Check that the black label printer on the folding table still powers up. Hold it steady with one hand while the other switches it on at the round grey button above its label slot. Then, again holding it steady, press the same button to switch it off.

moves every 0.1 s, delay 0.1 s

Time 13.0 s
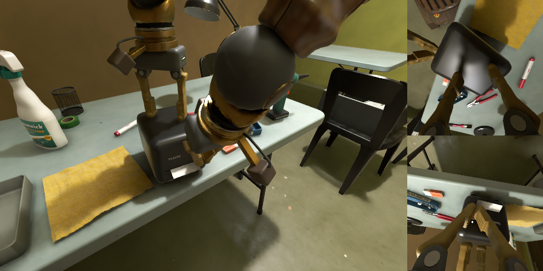C534 R496559316477587544411499454000e552451275 L478545334500600501402500521050e463429286

R503500494
R508500485
R509500482
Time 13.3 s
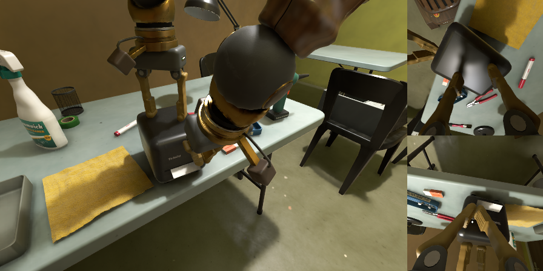C534 R496559315477587544411500454000e553451275 L479545334500600501402500521050e463429286

R508501484
R502501495
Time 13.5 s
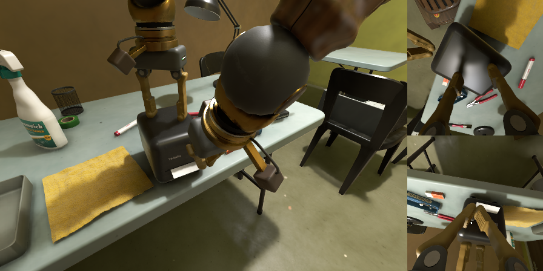C534 R498558312477587544411500454000e556451275 L479545334500600501402500521050e463429286

R497501505
R492501515
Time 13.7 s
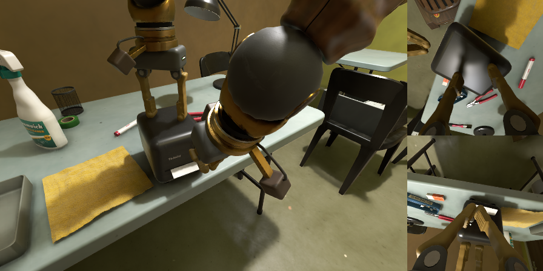C534 R499558311477587544411500454000e557451275 L479545334500600501402500521050e463429286

R490501519
R492501515
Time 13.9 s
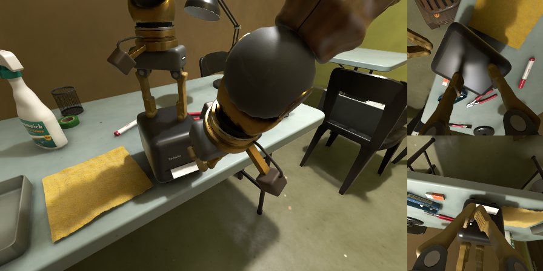C534 R498559312477587544411500454000e556451275 L479545334500600501402500521050e463429286

hold
hold
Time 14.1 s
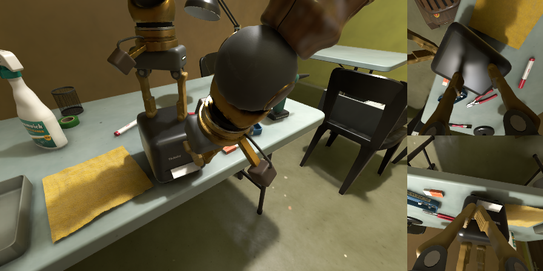C534 R496559315477587544411500454000e553451275 L479545334500600501402500521050e463429286

hold
R506499489500500500540 L499496498499501500540
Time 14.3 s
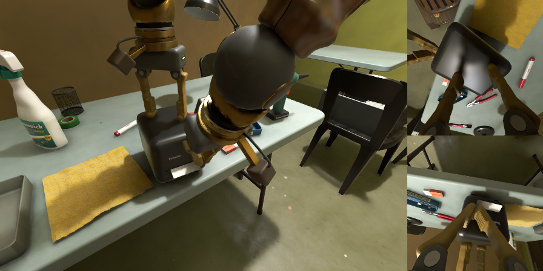C534 R496559315477587544411500454000e553451275 L478545334500600501402500521050e463429286

R513495476501500500540 L500477498499501500540
R518480465500500500540e523484494 L500458498499501500540
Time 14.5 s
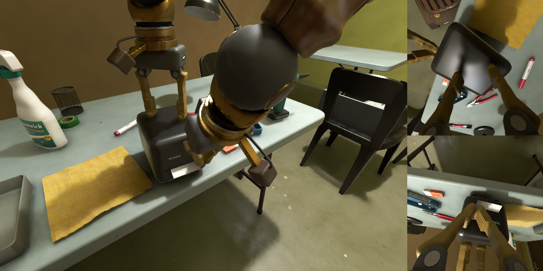C535 R498558312477587544411500454014e556450274 L478544333500600500402500522063e463428284

R518463462500500500540 L500443497500500500537
R513453471500500499540 L499447497
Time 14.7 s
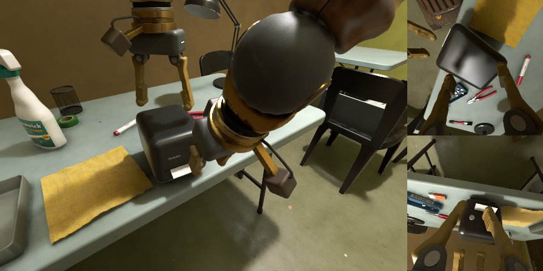C534 R501553306477587544411500454054e560446273 L479534333500600500402500522100e461422281

R508456482500500499540 L499458498
R503470491500500500533 L500475499500500500500
